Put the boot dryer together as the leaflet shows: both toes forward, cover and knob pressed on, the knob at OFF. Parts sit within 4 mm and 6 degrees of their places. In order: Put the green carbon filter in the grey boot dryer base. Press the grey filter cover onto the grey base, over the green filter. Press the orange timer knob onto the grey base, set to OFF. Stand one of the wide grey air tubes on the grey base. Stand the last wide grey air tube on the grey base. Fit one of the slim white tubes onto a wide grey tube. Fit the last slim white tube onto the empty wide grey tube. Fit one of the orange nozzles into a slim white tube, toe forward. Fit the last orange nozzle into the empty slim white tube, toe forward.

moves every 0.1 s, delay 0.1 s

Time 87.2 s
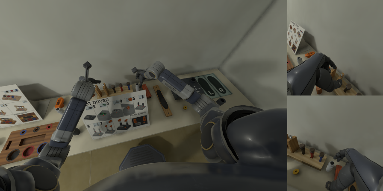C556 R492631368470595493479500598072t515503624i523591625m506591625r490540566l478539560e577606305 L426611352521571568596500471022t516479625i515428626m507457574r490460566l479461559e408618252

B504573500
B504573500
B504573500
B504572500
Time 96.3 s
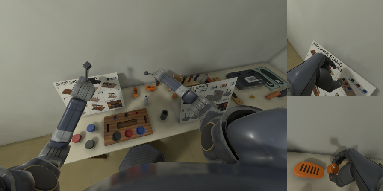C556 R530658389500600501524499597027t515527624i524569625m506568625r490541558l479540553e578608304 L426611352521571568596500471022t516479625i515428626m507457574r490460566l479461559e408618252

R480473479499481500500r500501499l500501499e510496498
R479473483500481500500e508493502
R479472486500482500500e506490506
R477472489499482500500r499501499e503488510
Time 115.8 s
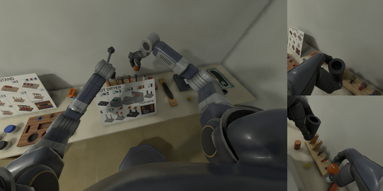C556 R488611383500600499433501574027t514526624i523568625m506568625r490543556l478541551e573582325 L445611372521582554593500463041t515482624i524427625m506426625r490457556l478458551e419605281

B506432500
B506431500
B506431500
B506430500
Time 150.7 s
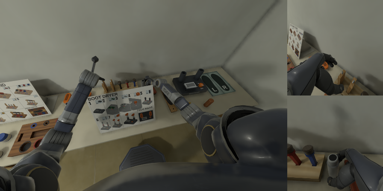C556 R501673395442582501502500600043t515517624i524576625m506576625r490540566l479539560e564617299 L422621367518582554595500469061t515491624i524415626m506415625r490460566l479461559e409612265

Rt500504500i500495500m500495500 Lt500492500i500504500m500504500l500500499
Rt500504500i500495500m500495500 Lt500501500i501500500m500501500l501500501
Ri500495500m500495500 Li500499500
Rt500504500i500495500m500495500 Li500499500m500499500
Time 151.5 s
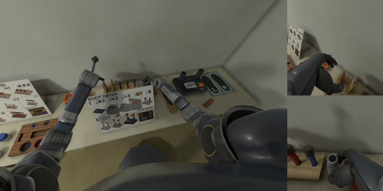C556 R501673395442582501502500600031t515522625i524568626m506568625r490540566l479539560e564617299 L422621367518582554595500469058t515490624i524417626m506417625r490460566l479461560e409612265

Rt504535487i498484494m499485493
R500498499t503533488r500500497l501500497 L498500499
R500490498t503533488i498482494m499483493r500500497l501500497 L488505500
R501479497 L476511501
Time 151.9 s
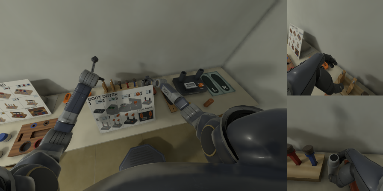C556 R501671395442582501502500600028t516525624i524568625m505567625r490540562l479539556e565617298 L420622367518582554595500469058t515490624i524417626m506417625r490460566l479461560e409613264

R503467495500503500500m500484494r500500497l500500498 L464517501
R507457493500506500500r500500497l500500498e510502492 L455520501e491502485
R508452491500508500500e509503491 L451522501e490500486
R509451490500510500500r500501498l500501498e505503492 L451522500500499500500e492500488
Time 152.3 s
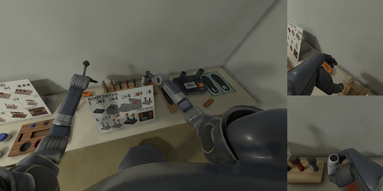C556 R503654393443582506510500599028t516524624i524567625m506567625r491540559l479539553e569619294 L402631368518582554595500469058t515490624i524417626m506417625r490460566l479461560e405614258

R510451490500512500500e502502495 L452521493e494501485
R510451490500512500500e501500500 L453520485e494503481
R510452490500511500500r499501499l500501499e501497504 L457517475e497507475
R510454491500509500500e502494508 L461514467501499501500e500509470
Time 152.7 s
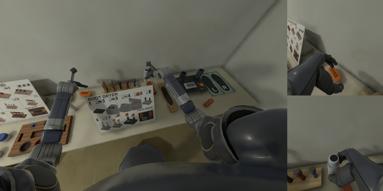C556 R508633389445582517528500596028t516524624i524567625m506567625r490541558l479540552e570620293 L381641362518582554595499470058t515490624i524417626m506417625r490460566l479461560e403616249

R508463493500507500500e502493510 L466510460e503510467
R505474494500504500500r500501499l500501499 L469509456500499500500e506510467
R502486496 L471509456e508509468
L471511457e510507471
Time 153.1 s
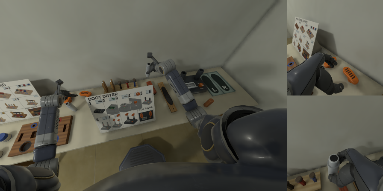C556 R510621387446582521535499594028t516524624i524567625m506567625r490542556l478542551e571618296 L366645344517582555596500471058t515490624i524417626m506417625r490460566l479461560e406620234

Rr500502499 L473517459e511507474
L476521464e511506479
L485524476e509504488
L494523489e506503496
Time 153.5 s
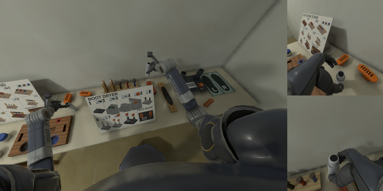C556 R510621387446582520535500594028t516524624i524567625m506567625r490543556l478542551e571618296 L356654330517582555596500471058t515490624i524417626m506417625r490460566l479461560e411623225

L499514497500499500500e503502500
hold
hold
R501499499 L501499499
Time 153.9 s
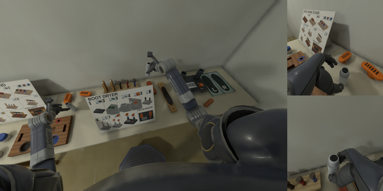C556 R510621387446582520535500594028t516524624i524567625m506567625r490543556l478542551e571618296 L356658329517582555596500472058t515490624i524417626m506417625r490460566l479461560e412623224

hold
hold
L501499500
R502499500
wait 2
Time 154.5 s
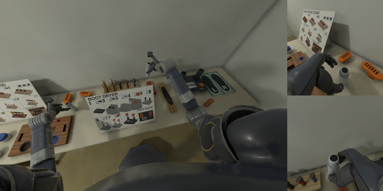C556 R511621388446582520535500594028t516524624i524567625m506567625r490543556l478542551e571617296 L356658329517582555596500472058t515490624i524417626m506417625r490459566l479461560e412623224

hold
L502508504t500498500m500501500
L504517509t500490499i499505499m500505499r500500499l500500499
L505524512500500501500t500496500i500503500m500503500r500500501l500501500
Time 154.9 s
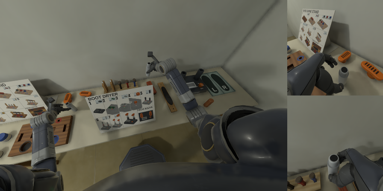C556 R511621388446582520535500594028t516524624i524567625m506567625r490543556l478542551e571617296 L357662331517582555596500472054t515487624i524418625m506418625r490459566l479461560e412624226

L504527513t500491500i500505500m500504500r500501500l500500499
L504522510t501481497i499510499m500510498r500500498l500500498
L502514506t500502500i500501500m500501500r499500500l500499500
L501507502500500500500r500500501l500500501
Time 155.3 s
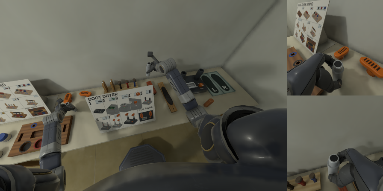C556 R511621387446582520535500594028t516524624i524567625m506567625r490543556l478542551e571617296 L358672336516582555596500471033t516474623i523426625m506426624r490460564l479461558e412624230

Lt499513501
Lt500506500
Lt500501500
hold
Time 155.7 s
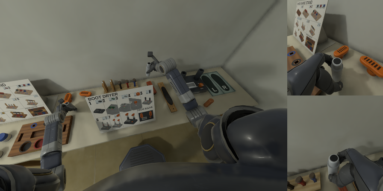C556 R511621387446582520535500594028t516524624i524567625m506567625r490543556l478542551e571618296 L358673336516582555596500471049t515486624i524421625m506422625r490460566l479461560e412624231

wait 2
Lt500495500i500504500m500504500
Li500505500m500505500
Lt500495500i500505500
Lt500496500i500505500m500504500
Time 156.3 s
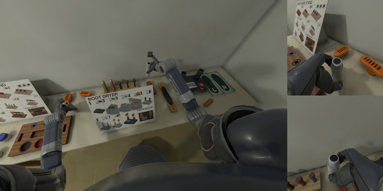C556 R511621387446582520535500594028t516524624i524567625m506567625r490543556l478542551e571618296 L358672336516582555596500471041t515481624i524425625m506425625r490460566l479461560e412624231

Lt500496500i500505500m500504500
Li500505500m500504500
Rt502534487i497483495 Lt500497500i500505500m500504500
Lt500501500i500501500m500504500
